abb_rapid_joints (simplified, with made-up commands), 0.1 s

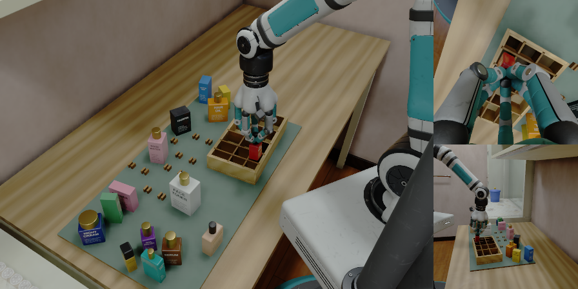R joints -18 9 126 4 53 4, 410 130 881, -16 1 -99, 97 21 -15, 10, tips 0 -13 146, 12 -4 146, 8 11 146, -8 11 146, -12 -4 146. Torso joints 581. Base. Camera -215 538 1545, 66 -31 -69, -42 -91 1
MoveAbsJ [-18.1,9.5,125.7,4.0,53.4,3.7], v10, fine, tool0;
g_MoveTo 9.9;
Set_thumb [0.0,-12.6,145.6];
Set_index [12.0,-3.7,145.9];
Set_middle [7.6,10.6,145.9];
Set_ring [-8.1,10.6,145.8];
Set_little [-12.4,-4.1,146.0];
Set_torso [580.8];
Set_base [0.0,0.0,0.0];

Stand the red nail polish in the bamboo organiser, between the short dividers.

MoveAbsJ [-19.3,7.7,129.4,2.6,48.1,5.7], v150, fine, tool0;
g_MoveTo 18.7;
Set_thumb [0.0,11.7,129.0];
Set_index [-20.5,6.8,118.5];
Set_middle [-13.2,-16.5,118.9];
Set_ring [11.2,-17.2,119.7];
Set_little [20.5,5.6,118.6];
Set_base [-0.2,0.1,0.0];
